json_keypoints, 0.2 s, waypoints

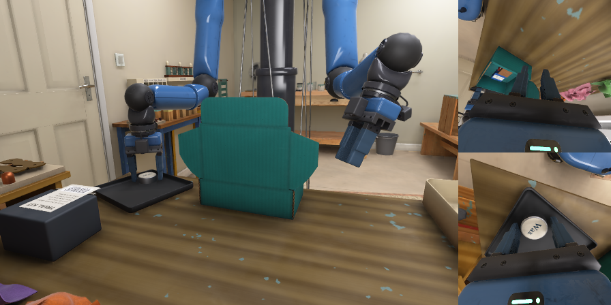R 451 -307 20, 0 0 -100, -40 91 0, 62. L 525 218 125, 23 -36 -91, 89 45 5, 28. Base. Camera 1119 135 288, -93 -27 -26, -27 96 -2
{"right": {"points": [451.0, -306.9, 140.5, 467.9, -344.7, 20.5, 434.6, -269.2, 20.4]}, "left": {"points": [497.6, 260.6, 234.1, 546.4, 228.6, 126.5, 503.5, 206.8, 124.3]}, "base": [0.0, 0.0, 0.000]}

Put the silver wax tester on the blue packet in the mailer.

{"right": {"points": [451.4, -306.9, 140.7, 467.1, -343.0, 20.8, 436.0, -271.0, 20.7]}, "left": {"points": [498.0, 260.2, 234.1, 546.7, 228.4, 126.4, 503.8, 206.5, 124.3]}, "base": [0.0, -0.3, -0.001]}
